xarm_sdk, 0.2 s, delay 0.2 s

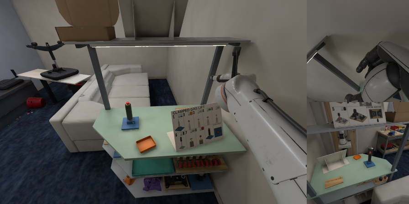R 578 -135 554, 95 15 -29, 14 -99 -5, 44, tips 22 20 177, 22 108 178, 9 62 106, -15 57 93, -30 55 85. Base. Camera 28 161 769, 83 6 -56, 7 -100 0
arm.set_servo_cartesian([578.4, -134.8, 554.4, -170.7, -73.2, -0.7])
arm.set_gripper_position(271)
arm.move_thumb(21.6, 20.1, 176.6)
arm.move_index(21.9, 107.9, 178.3)
arm.move_middle(8.7, 61.8, 105.9)
arm.move_ring(-14.5, 56.7, 93.4)
arm.move_little(-30.4, 55.4, 84.9)
base.move(0.0, 0.0, 0.0)

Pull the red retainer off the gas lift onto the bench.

arm.set_servo_cartesian([579.1, -134.4, 554.2, -170.9, -73.1, -0.6])
arm.set_gripper_position(191)
arm.move_thumb(22.1, 31.1, 175.6)
arm.move_index(22.5, 94.7, 176.8)
arm.move_middle(8.7, 61.8, 104.3)
arm.move_ring(-14.5, 57.2, 92.4)
arm.move_little(-29.9, 55.4, 84.6)
base.move(19.0, 46.3, 7.7)
